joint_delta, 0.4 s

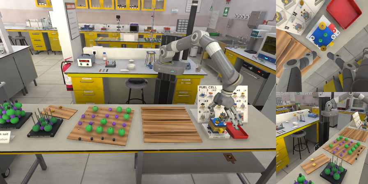R joints -52 57 -16 63 -5 73 -48, 566 490 158, 0 0 -100, 43 90 0, 32, tips 0 -29 176, 30 124 157, 0 27 178, -30 124 157. Torso joints 872. Base. Camera 1497 302 775, -81 -33 -49, -39 92 3

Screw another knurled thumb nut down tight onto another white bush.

R502500500501501499498501t500501500i500500500m500499499r500501500 B500500435
